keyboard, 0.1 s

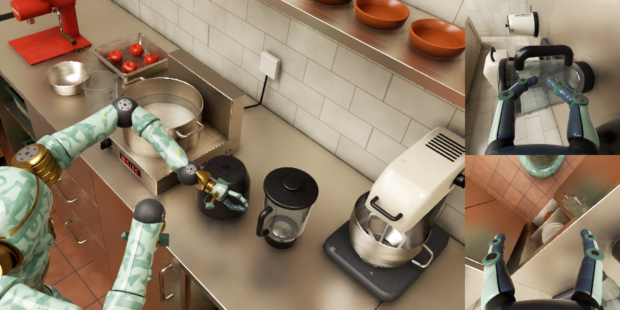R -119 961 633, 0 100 0, 4 0 100, 83, tips 0 -50 96, 0 49 97. L 104 963 813, 88 29 -38, -24 96 17, 9, tips 0 10 96, 0 -10 97. Camera 1120, 5 69 72, 100 -7 0

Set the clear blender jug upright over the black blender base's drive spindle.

L> d11 f5 s5 e1 x8 thumb 0 -3 0 index 0 3 0
